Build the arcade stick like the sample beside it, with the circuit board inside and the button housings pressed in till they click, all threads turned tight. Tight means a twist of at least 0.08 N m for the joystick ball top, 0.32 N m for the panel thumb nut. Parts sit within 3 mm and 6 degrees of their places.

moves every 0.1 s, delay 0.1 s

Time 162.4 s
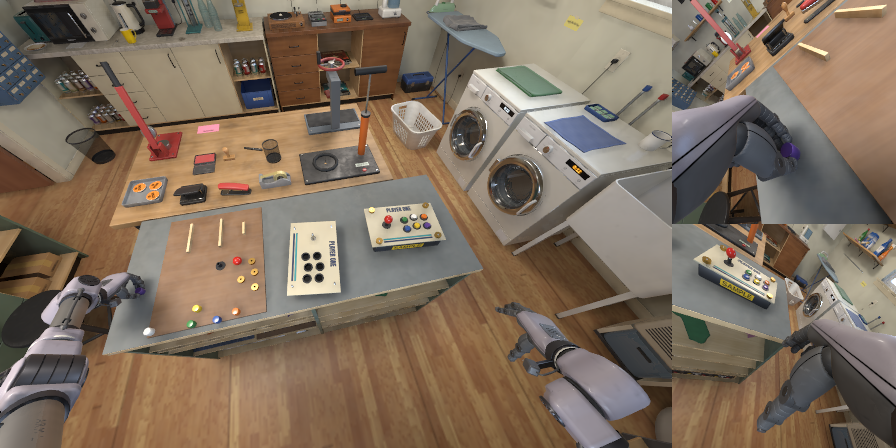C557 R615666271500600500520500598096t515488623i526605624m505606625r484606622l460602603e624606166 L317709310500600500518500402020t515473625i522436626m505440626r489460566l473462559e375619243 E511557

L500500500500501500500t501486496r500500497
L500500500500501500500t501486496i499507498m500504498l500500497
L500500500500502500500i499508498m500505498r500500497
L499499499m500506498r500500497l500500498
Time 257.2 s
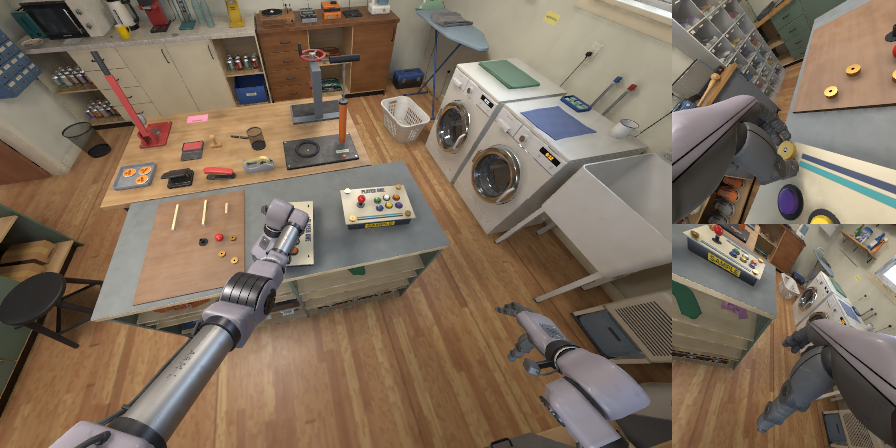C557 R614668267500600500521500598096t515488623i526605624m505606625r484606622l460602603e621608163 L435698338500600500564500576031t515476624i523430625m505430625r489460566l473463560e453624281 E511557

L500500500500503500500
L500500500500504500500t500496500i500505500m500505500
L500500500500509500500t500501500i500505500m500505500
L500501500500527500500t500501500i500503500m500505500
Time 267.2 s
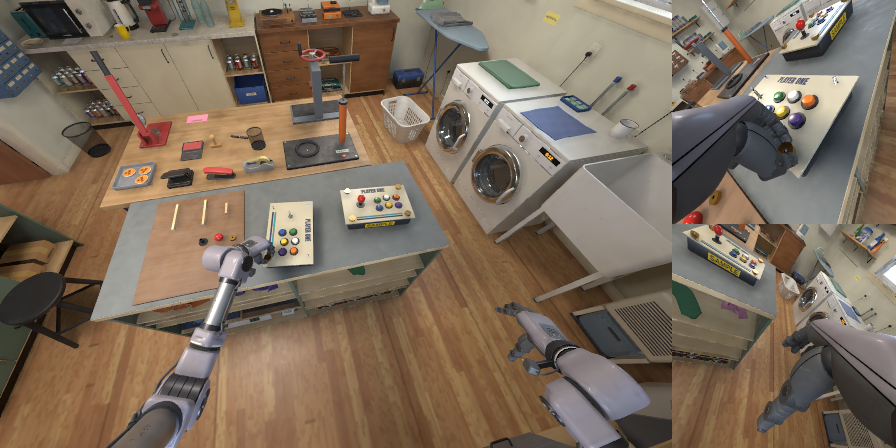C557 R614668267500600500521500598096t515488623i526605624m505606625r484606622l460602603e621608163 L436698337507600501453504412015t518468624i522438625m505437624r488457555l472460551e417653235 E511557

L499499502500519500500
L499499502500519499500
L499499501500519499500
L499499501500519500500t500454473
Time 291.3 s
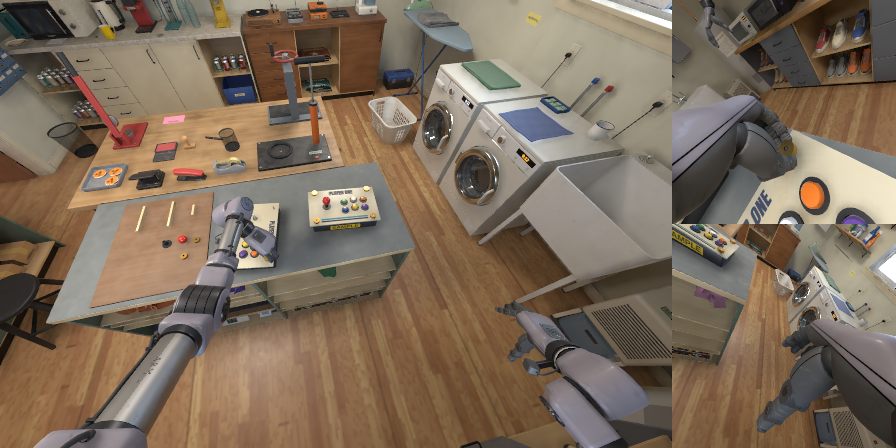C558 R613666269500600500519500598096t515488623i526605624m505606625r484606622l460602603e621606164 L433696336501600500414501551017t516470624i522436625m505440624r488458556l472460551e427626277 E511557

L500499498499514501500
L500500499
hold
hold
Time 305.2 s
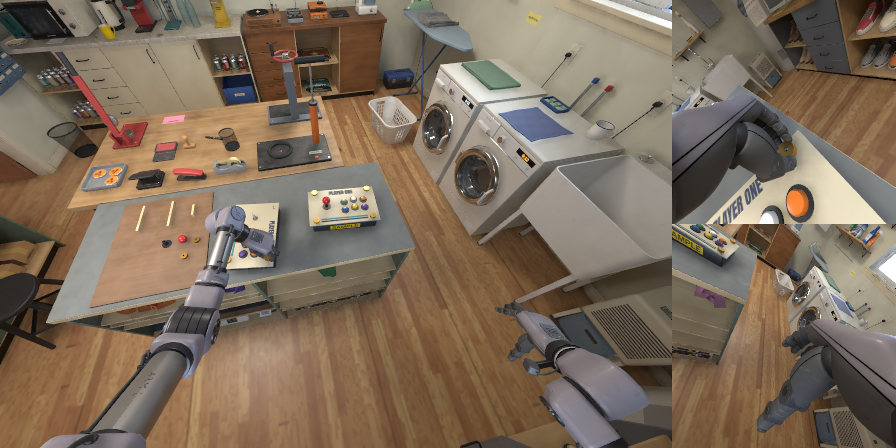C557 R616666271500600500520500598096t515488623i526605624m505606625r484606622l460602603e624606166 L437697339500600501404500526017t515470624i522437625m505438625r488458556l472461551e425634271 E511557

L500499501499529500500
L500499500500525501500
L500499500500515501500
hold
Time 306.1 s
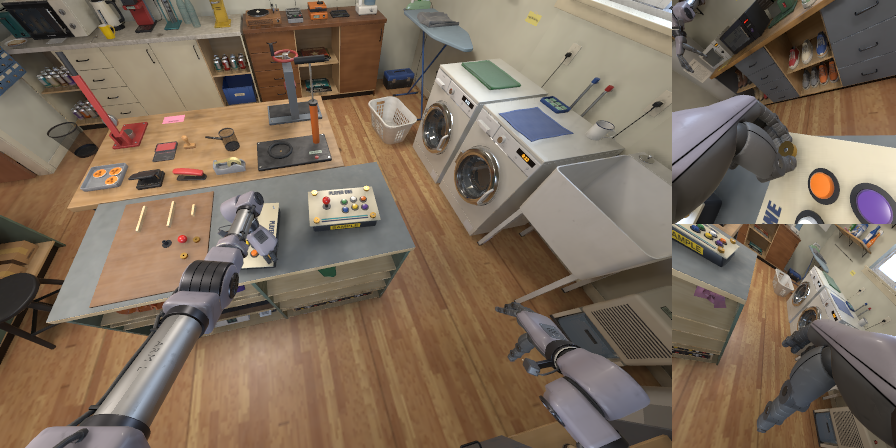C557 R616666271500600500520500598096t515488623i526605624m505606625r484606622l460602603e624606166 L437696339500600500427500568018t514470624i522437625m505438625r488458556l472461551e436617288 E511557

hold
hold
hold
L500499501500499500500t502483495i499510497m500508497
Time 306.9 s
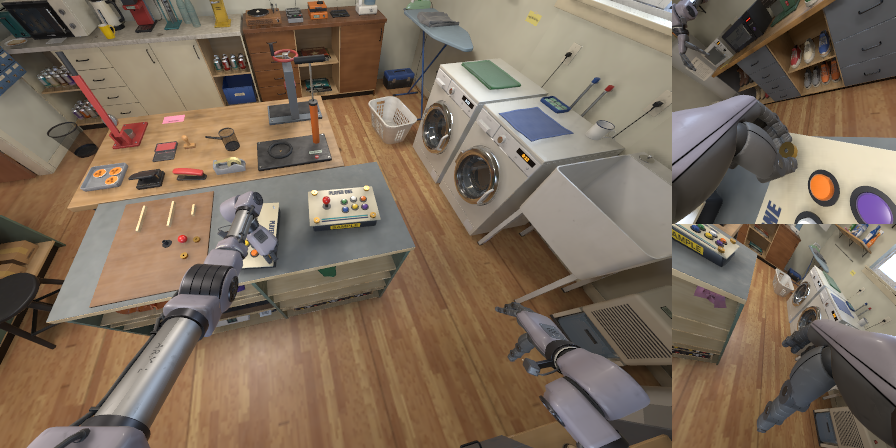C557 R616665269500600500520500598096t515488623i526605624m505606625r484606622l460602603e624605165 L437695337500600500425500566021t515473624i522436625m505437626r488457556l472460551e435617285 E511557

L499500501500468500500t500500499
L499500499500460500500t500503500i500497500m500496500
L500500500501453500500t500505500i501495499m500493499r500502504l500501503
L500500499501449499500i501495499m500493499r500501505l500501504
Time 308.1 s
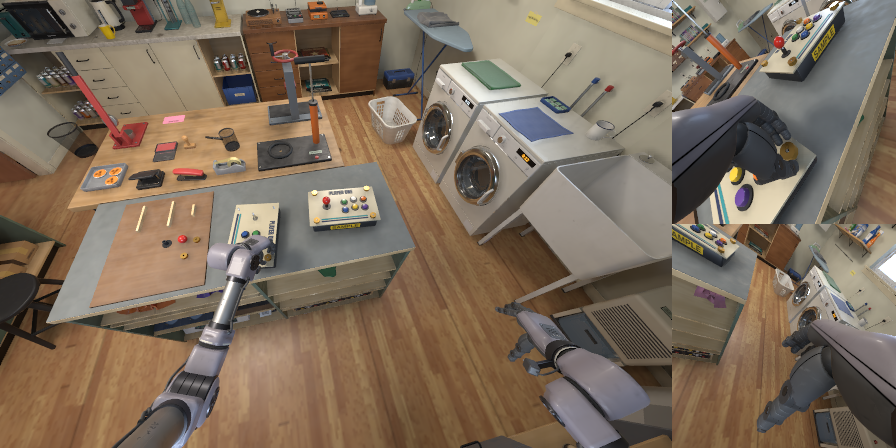C557 R616666271500600500520500598096t515488623i526605624m505606625r484606622l460602603e624606166 L436695339501600499472499404031t515476625i523430625m505430625r489460566l473462559e424652238 E511557

L501501501500445501500
L501500501500446501500
L500500501500446501500
L501501501500446502500
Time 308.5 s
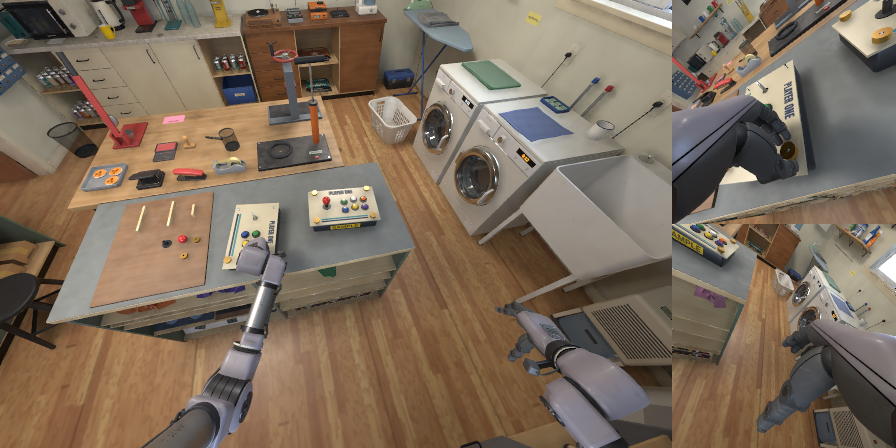C557 R616666271500600500520500598096t515488623i526605624m505606625r484606622l460602603e624606166 L436696339502600500556499417031t515476625i523430625m505430625r489460566l473462559e445654238 E511557

L501500501500446502500
L501500501500446501500
L500500500499447501500
L500500500499445501500
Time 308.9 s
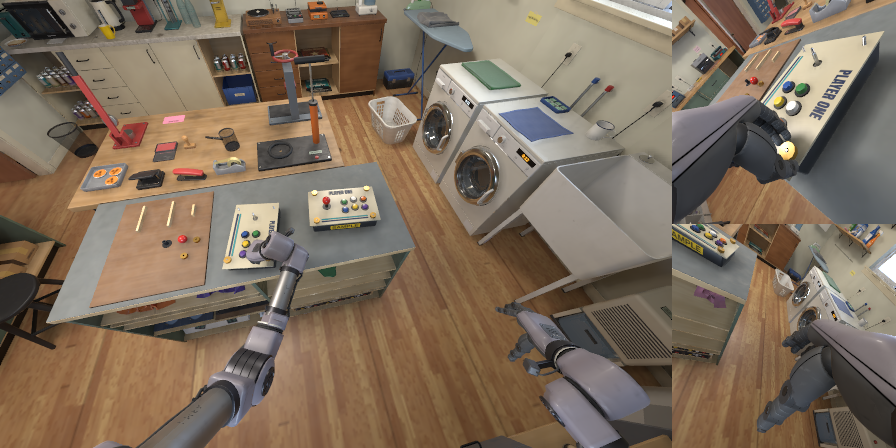C557 R616666271500600500520500598096t515488623i526605624m505606625r484606622l460602603e624606166 L437696339501600501596499471031t515476625i523430625m505430625r489460566l473462559e453649248 E511557

L500499501499446501500
L500499500500448502500
L500499500501450504500
L501500500501456506500
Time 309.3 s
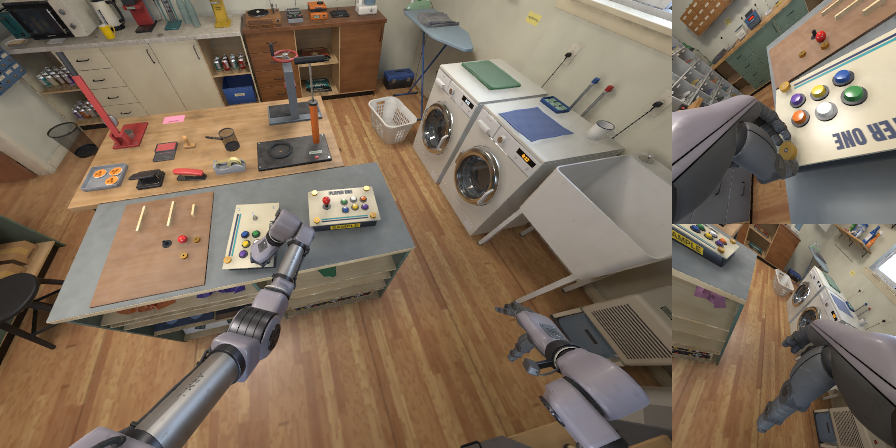C557 R616666271500600500520500598096t515488623i526605624m505606625r484606622l460602603e624606166 L437696340498600502585501553031t515476625i523430625m505430625r489460566l473462559e457633273 E511557

L500500500501472505500
L500499500500488502500
hold
hold
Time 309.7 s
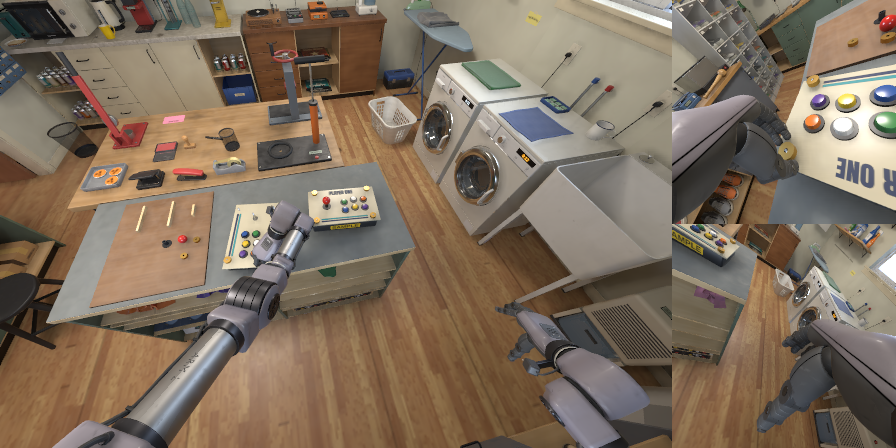C557 R616665269500600500520500598096t515488623i526605624m505606625r484606622l460602603e624605165 L436695337493600501568504573031t515476625i523430625m505430625r489460566l473462559e457623279 E511557

L500500500500502500500t500498500i500502500m500501500
L500500500500504500500t500494500i500505500m500505500
L500500499500504500500
L500500500500507500500t500494500i500505500m500505500
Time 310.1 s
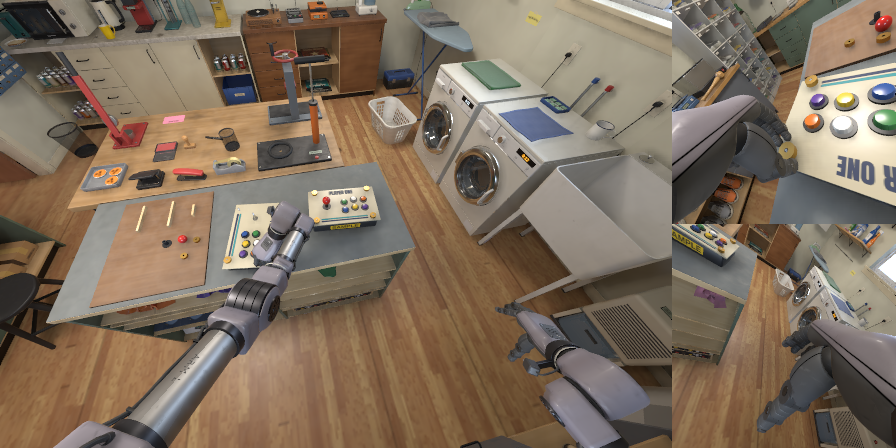C557 R616665269500600500520500598096t515488623i526605624m505606625r484606622l460602603e624605165 L437695338493600501571504570025t515473625i522433625m505433625r489460566l473462559e457624278 E511557

L500501500500523500500t500500499i500505500m500505500
L500501500500540500500i500505500m500502500
L500501498500549500500t501489497i500505499m500505498
L501500499501550500500t503468488i499513495m500512494r500500498l500500498
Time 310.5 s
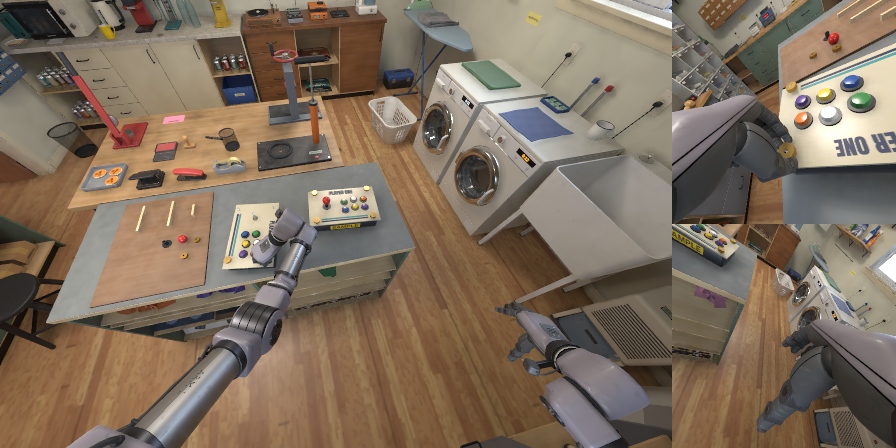C557 R616665269500600500520500598096t515488623i526605624m505606625r484606622l460602603e624605165 L436695338494600503592504538021t515473624i522437626m505436625r489460566l473462559e458634268 E511557

L500500499501551500500t506452475i498522490m500521489r500500497
L500500499501550501500t506450470i498525488m500523487l500500497
L499500499501550501500i498525488m500524487r500500497
L498500498500550501500t506452471i498525488r500500497l500500498
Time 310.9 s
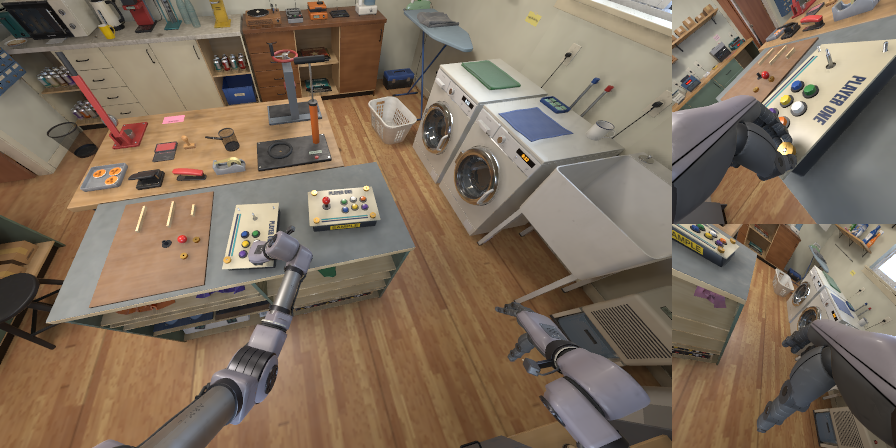C557 R616666271500600500520500598096t515488623i526605624m505606625r484606622l460602603e624606166 L437696340499600507594503467016t515468624i522438625m505436625r489460563l473462557e455649249 E511557

L498499498500550500500l500500498
L497499499501547500500r500500497l500500498
L497499499501537500500
L497499500501527501500m500525486r500499497l500499498
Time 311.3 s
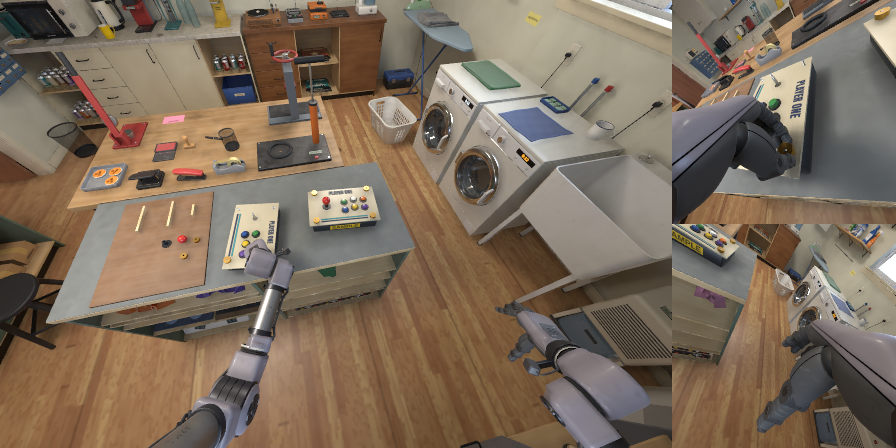C557 R616666271500600500520500598096t515488623i526605624m505606625r484606622l460602603e624606166 L437696339504600506551503414016t514468624i522438625m505436625r489460559l473462554e445654235 E511557

L497499500501521500500
L497499500501519500500
L497499500500519500500t508452471r500499499l500499498
L497499501500519500500
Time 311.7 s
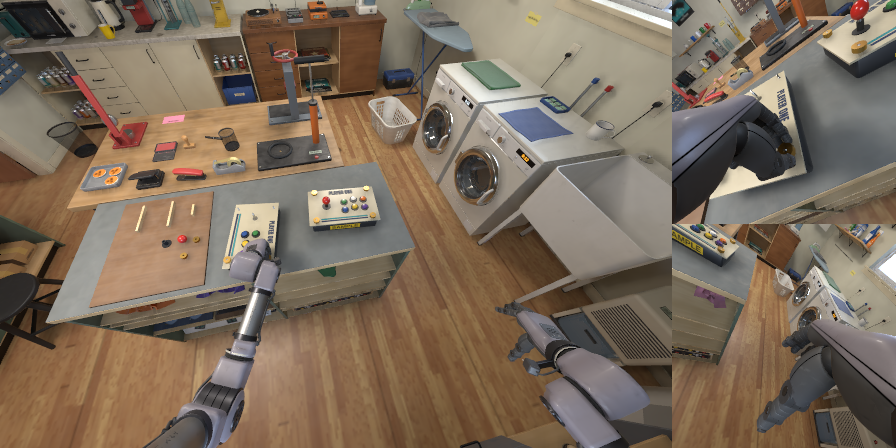C557 R616666271500600500520500598096t515488623i526605624m505606625r484606622l460602603e624606166 L437696339505600505523504403016t514468624i522438625m505436625r488459557l473461553e438655232 E511557

L497499501500519500500
L497499501501519500500
L497499501501519500500
L497499501500519500500
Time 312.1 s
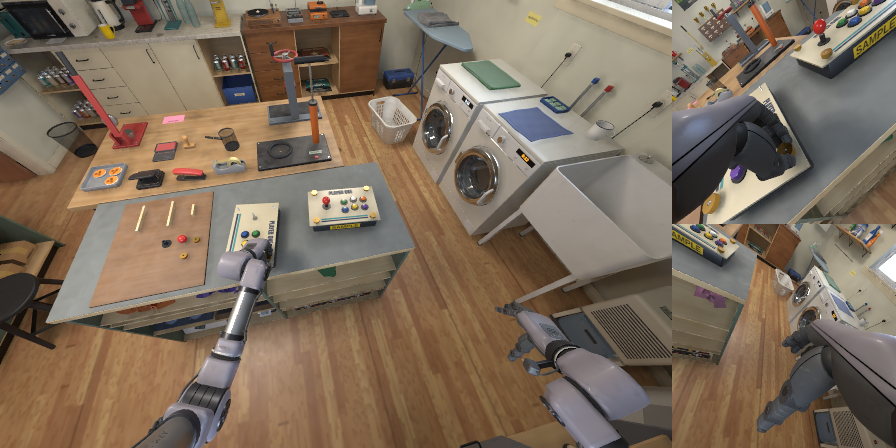C557 R616666271500600500520500598096t515488623i526605624m505606625r484606622l460602603e624606166 L437696339506600504496504400016t514468624i522438625m505436625r488458556l472461551e430654232 E511557

L497499502500519500500
L498499502500518500500
L498499502501519500500
L498499502501519500500
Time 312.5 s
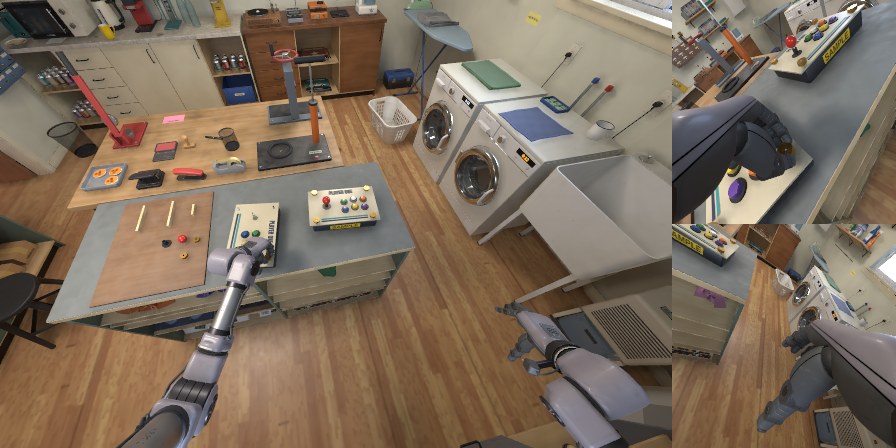C557 R616666271500600500520500598096t515488623i526605624m505606625r484606622l460602603e624606166 L437696339507600501470503405016t514468624i522438625m505436625r488458556l472461551e423653235 E511557

L498499502500519500500
L498499502500519500500
L498499502500519499500
L498499502500519499500
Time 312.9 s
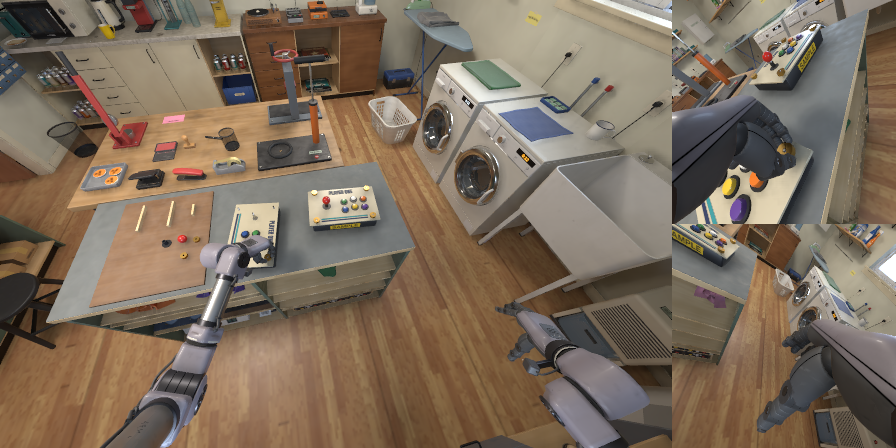C557 R616666271500600500520500598096t515488623i526605624m505606625r484606622l460602603e624606166 L437696339507600500445504417016t514468624i522438625m505436625r488458556l472461551e417650239 E511557

L498499503500519500500
L499499502500519500500
L499499502500519500500
L499499502500519499500
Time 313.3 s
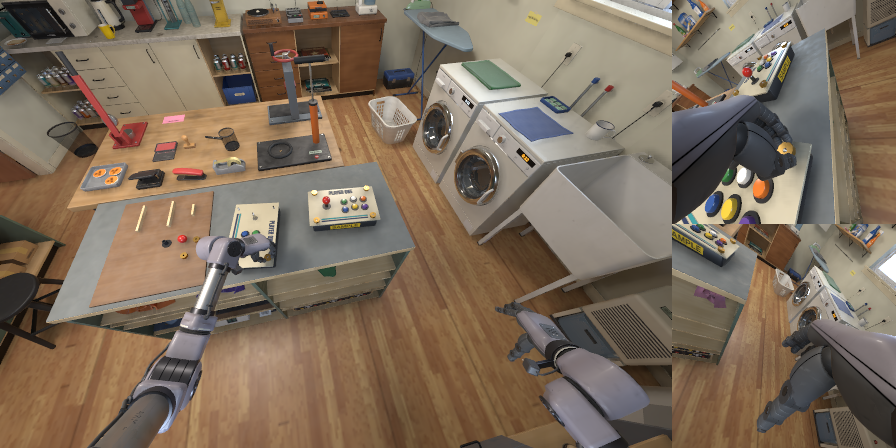C557 R616666271500600500520500598096t515488623i526605624m505606625r484606622l460602603e624606166 L437696339506600498425503434016t515468624i522438625m505437625r488458556l472461551e414647245 E511557

L499499502500520499500
L500499502500520499500
L500499502500519500500
L500499502500518500500
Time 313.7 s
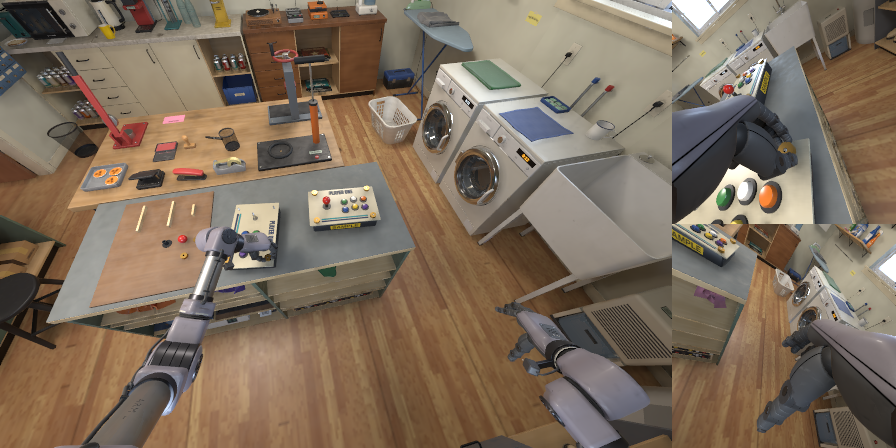C557 R616665269500600500520500598096t515488623i526605624m505606625r484606622l460602603e624605165 L436695337506600496410504457016t517468624i522438625m505437625r488458556l472461551e414643250 E511557

L500499501500514500500
L500499501500511499500
L501499501500508499500
L501499501500507500500
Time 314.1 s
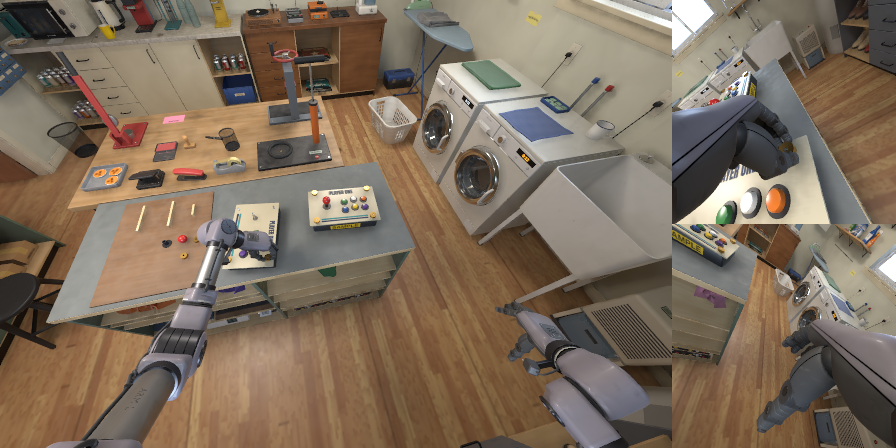C557 R616665269500600500520500598096t515488623i526605624m505606625r484606622l460602603e624605165 L436695337505600495403504475015t520468624i522437625m505438625r488458556l472461551e416639257 E511557

L501499500500507500500t501453472i498527488r500499499l500499500
L501499500500507500500
L501499500500507500500
L501499500500507500500
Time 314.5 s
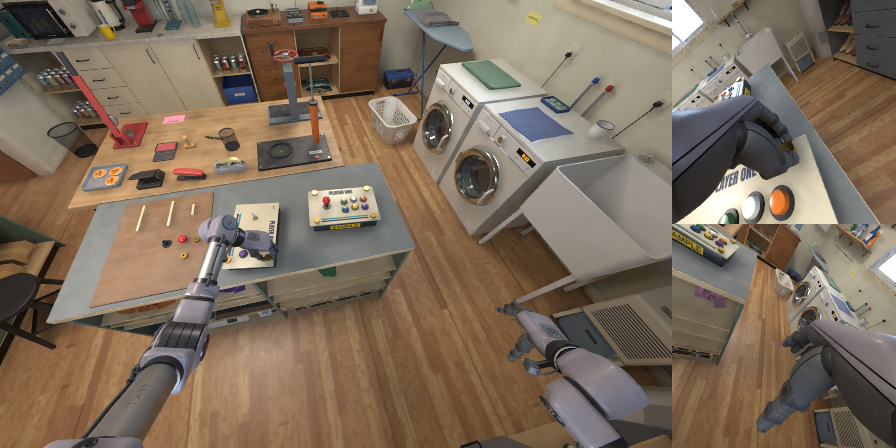C557 R616665269500600500520500598096t515488623i526605624m505606625r484606622l460602603e624605165 L436695337505600495402504482015t520468624i522437625m505438625r488457556l472460551e417638259 E511557

L500499500500507499500t499453472m500523487
L500499500500508499500
L501499500500508500500
L501499500500507500500
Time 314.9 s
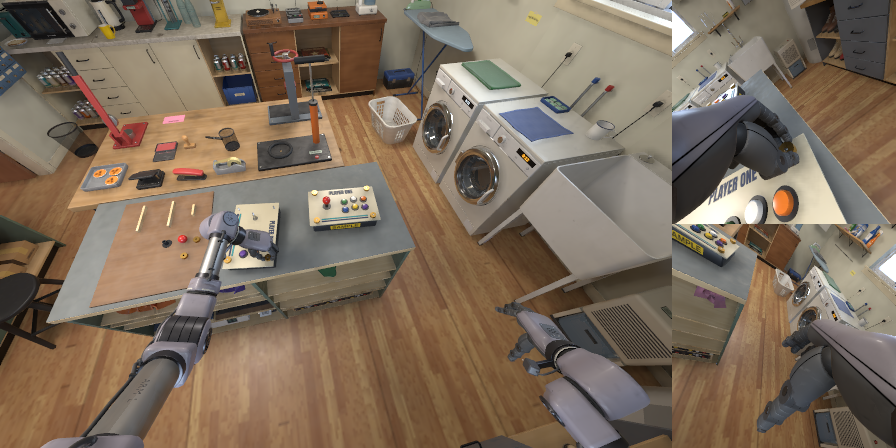C557 R616665269500600500520500598096t515488623i526605624m505606625r484606622l460602603e624605165 L436695337505600494400504491015t520468624i522437625m505438625r488457555l472460551e418637262 E511557

L501499500500507500500
L500499500500508500500
L500499500500508500500t498453472
L500500500500497500500
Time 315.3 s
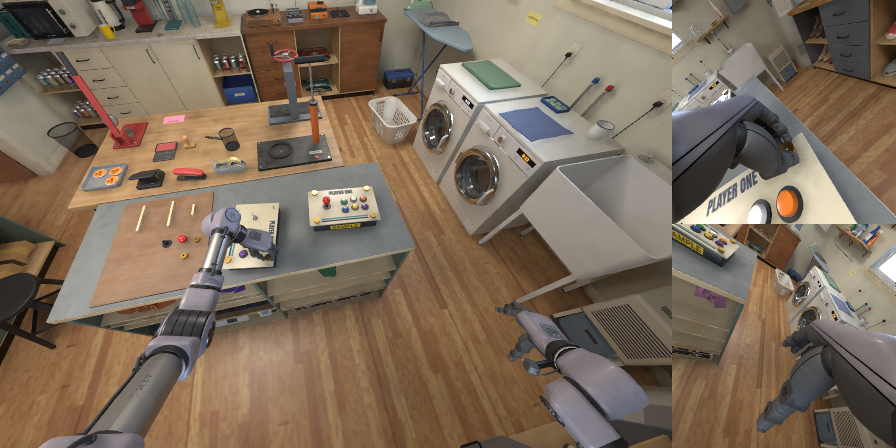C557 R616665269500600500520500598096t515488623i526605624m505606625r484606622l460602603e624605165 L436695337504600494400504500015t520468624i522437625m505438625r488457555l472460551e420635265 E511557

hold
Lt497453472
hold
hold
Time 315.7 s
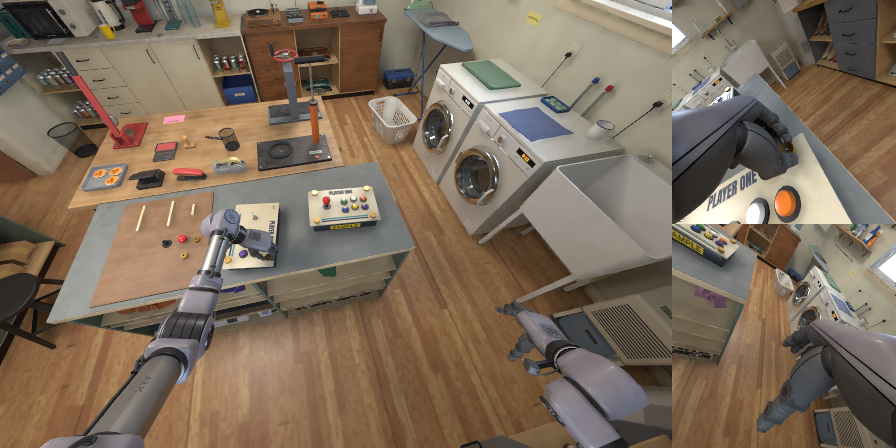C557 R616665269500600500520500598096t515488623i526605624m505606625r484606622l460602603e624605165 L436695337504600494400503495016t518468624i522437625m505438625r488457555l472460551e420636264 E511557

L500500500500500500500
hold
hold
hold
L500500500500500500500
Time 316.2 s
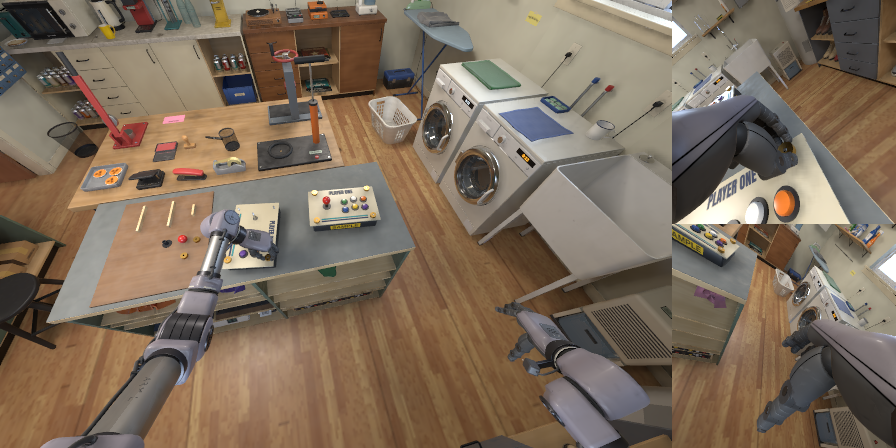C557 R616665269500600500520500598096t515488623i526605624m505606625r484606622l460602603e624605165 L436695337504600494400503494016t517468624i522437625m505437625r488457555l472460551e419636263 E511557

Lt498453472i498526488m500524486
hold
hold
L501500501500502500500t497465483i499519492m500518491
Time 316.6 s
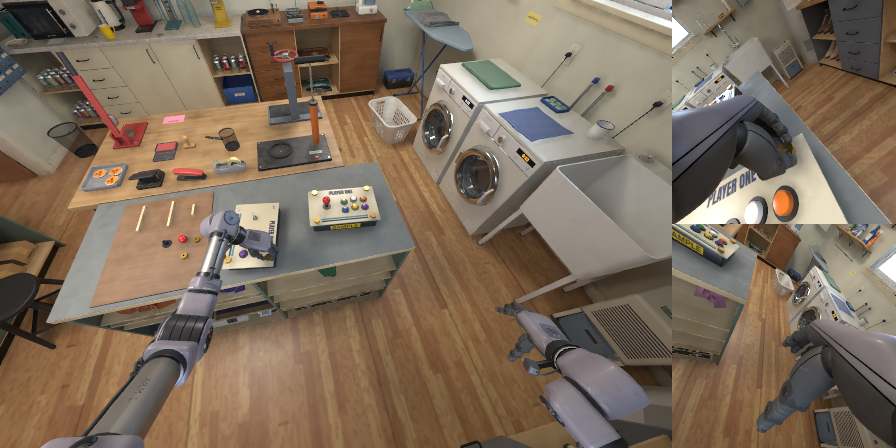C557 R616665269500600500520500598096t515488623i526605624m505606625r484606622l460602603e624605165 L436695337504600494400503493016t516468624i522437625m505437625r488457555l472460551e419637263 E511557

L501500502500503500500t499489497i500506498m500506498
L501500502501504500500t501500500i500499500m500501500
Lt500501500m500499500
Li500499500
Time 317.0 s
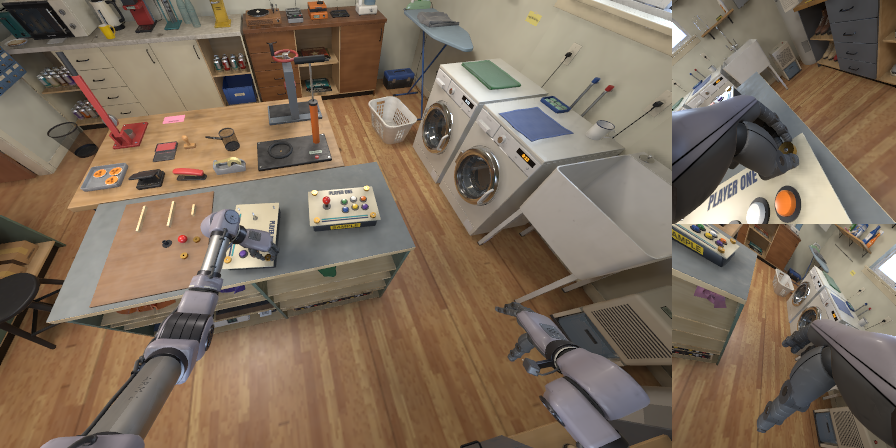C557 R616665269500600500520500598096t515488623i526605624m505606625r484606622l460602603e624605165 L436695337504600494400503495019t519470625i522435625m505437625r488457555l472460551e419636264 E511557

Lt498500499m500498500
Lt497502499i500497500m500496500
Lt497507499i501493500m500492500r500501503l500501503
Lt496507500m500494500r500501505l501502505
Lt498505500i500497500m500497500r500501505l501502506
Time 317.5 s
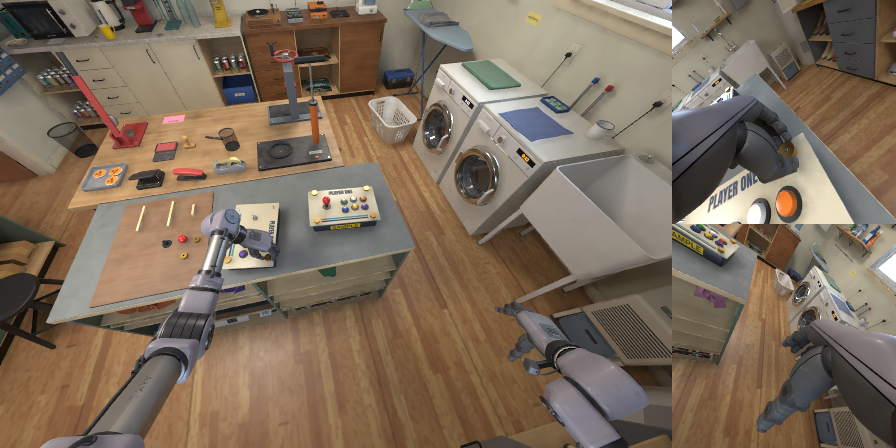C557 R616665269500600500520500598096t515488623i526605624m505606625r484606622l460602603e624605165 L436695337504600495400503496027t517474624i522432625m505432625r488457556l472460552e420636264 E511557

Lt499501501i500501500m500501500r500501505
Lt500499500r500501505l500501503
Li500501500r500501504l500500502
Lr500501503l500500502
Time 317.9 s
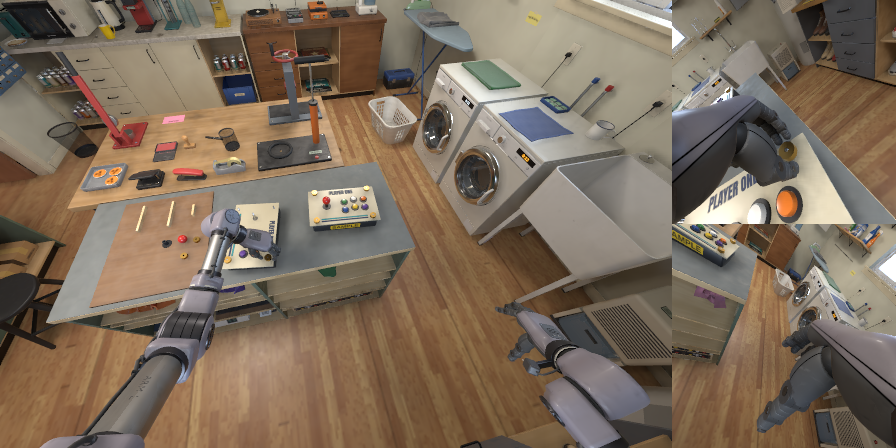C557 R616666271500600500520500598096t515488623i526605624m505606625r484606622l460602603e624606166 L436696339503600494400503497033t515478624i523430625m505429625r489459563l473462558e420637266 E511557

L500500499
L500501499
hold
hold
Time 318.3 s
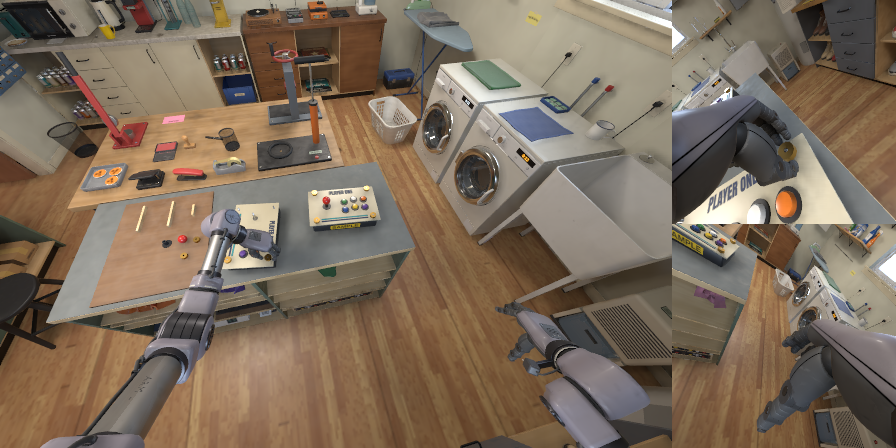C557 R616666271500600500520500598096t515488623i526605624m505606625r484606622l460602603e624606166 L436696339503600494400503497032t515477624i523430625m505430625r489460566l473462559e420637266 E511557

hold
L500490500i500499500m500499500
L500481500
L499478500
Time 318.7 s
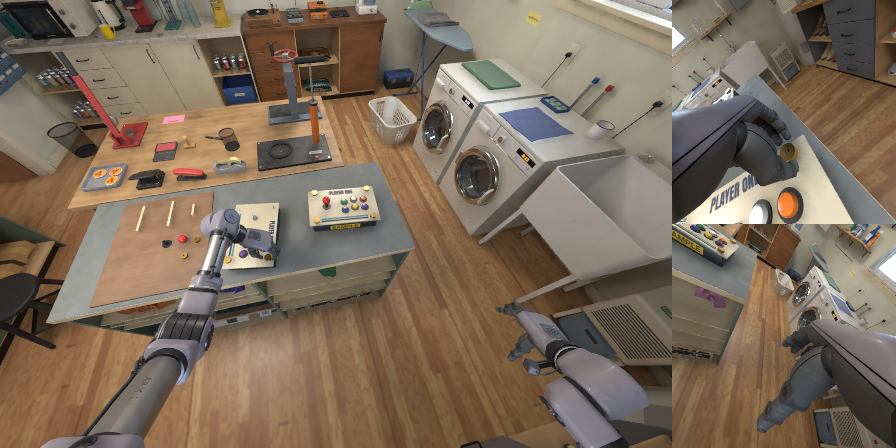C557 R616666271500600500520500598096t515488623i526605624m505606625r484606622l460602603e624606166 L436694339503600495400503497033t515477624i523429625m505429625r489460566l473462559e419637266 E511557

L500481500
L500488500
hold
hold
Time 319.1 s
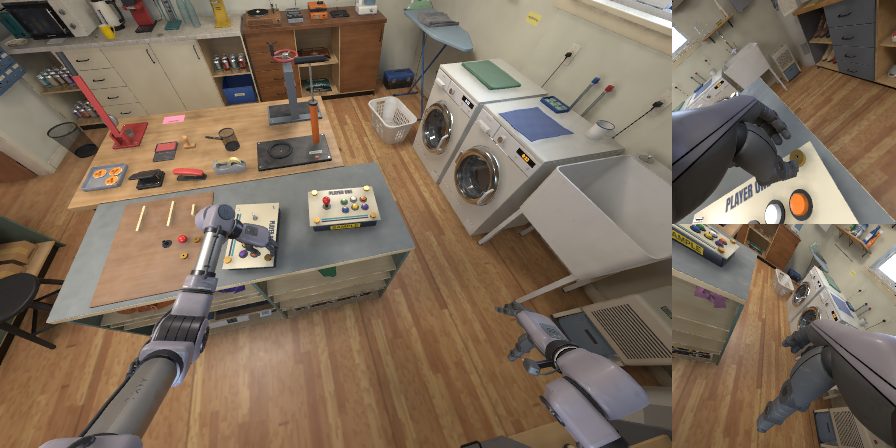C557 R616665269500600500520500598096t515488623i526605624m505606625r484606622l460602603e624605165 L436686337503600495400503496033t515477624i523429625m505429625r489460566l473462559e417636263 E511557

hold
hold
B504505497
B511514492
B520524486
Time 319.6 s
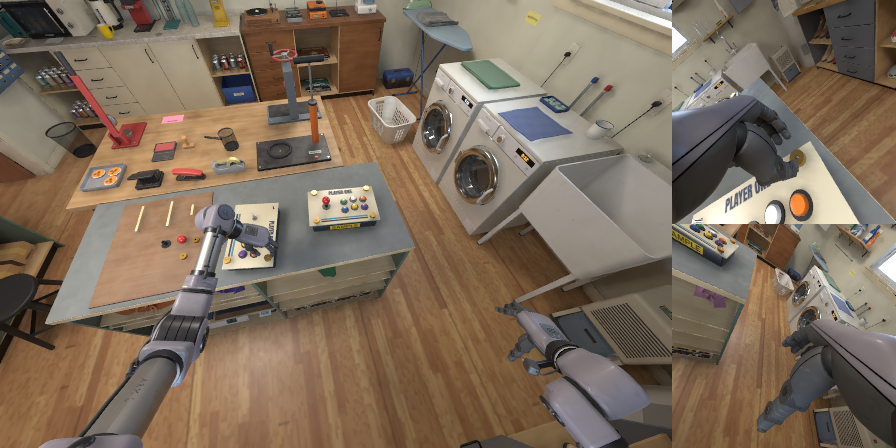C558 R611665270500600500519500598096t515488623i526605624m505606625r484606622l460602603e620605166 L430686336504600494400503495033t515477624i523429625m505429625r489460566l473462559e412636261 E511557

B527533481
B534541477
B538546474
B541549472
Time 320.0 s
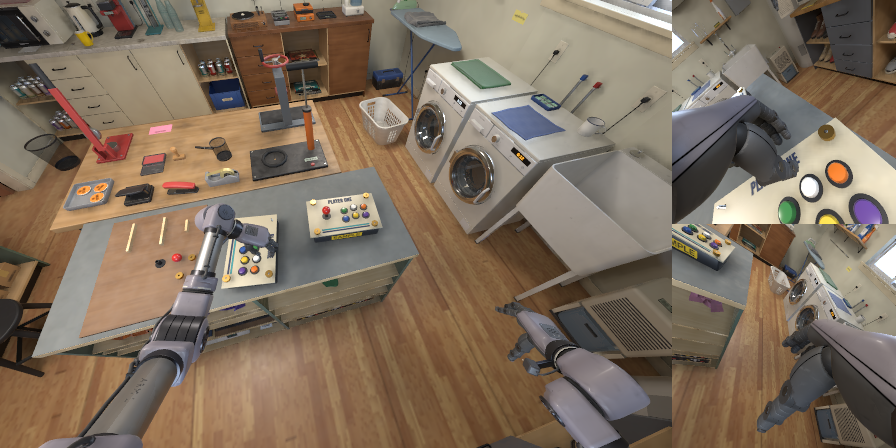C558 R611662267500600500520500598096t515488623i526605624m505606625r484606622l460602603e621601161 L432683336503600494400503497033t515477624i523429625m505429625r489460566l473462559e414633258 E511557

L501500500 B542550471
B542550471
B540548472
B535542475
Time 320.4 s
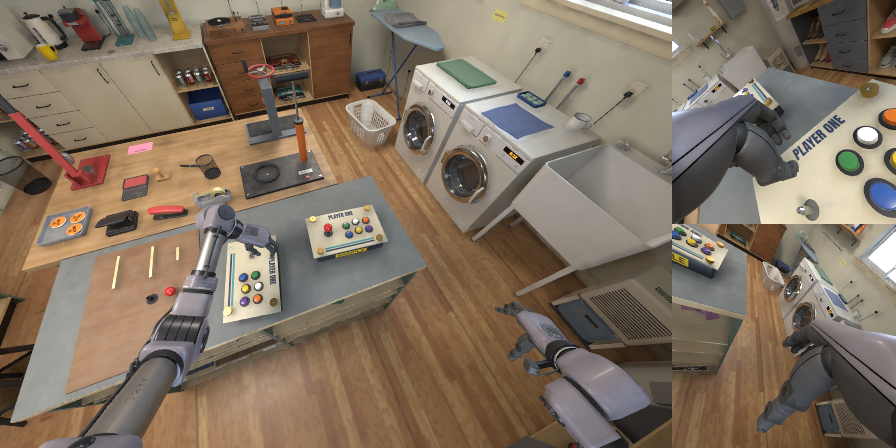C557 R615667272500600500521500598096t515488623i526605624m505606625r484606622l460602603e625606166 L436688341503600494400503497033t515477624i523429625m505429625r489460566l473462559e418638264 E511557

B529535479
B523528483
B515518489
B508509495
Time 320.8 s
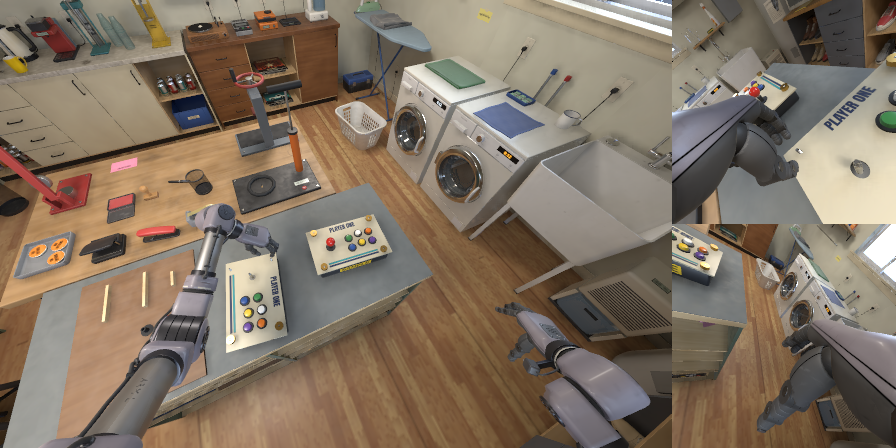C558 R613668273500600500520500598096t515488623i526605624m505606625r484606622l460602603e621608168 L433689341503600494400503497033t515477624i523429625m505429625r489460566l473462559e414639267 E511557

hold
hold
hold
hold
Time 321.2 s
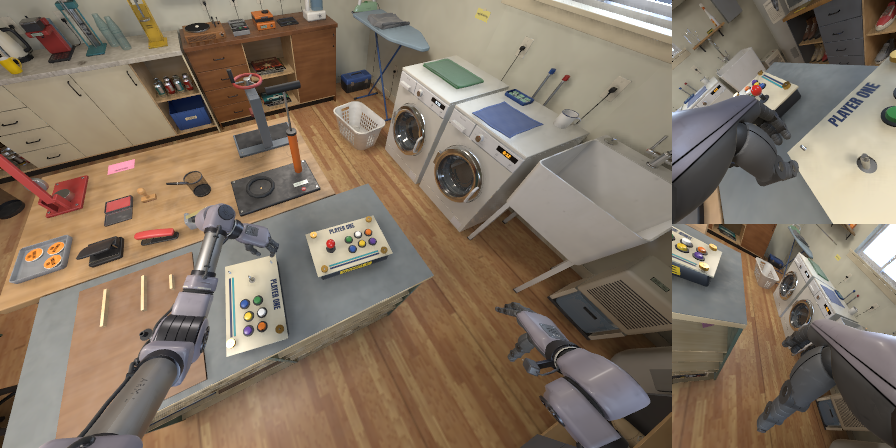C557 R614663266500600500519500598096t515488623i526605624m505606625r484606622l460602603e623603162 L435684333504600494400503496033t515477624i523429625m505429625r489460566l473462559e416634259 E511557

hold
L493497494500492501500
L484495488500483501500
L475499480500475501500
L471504477500470501500
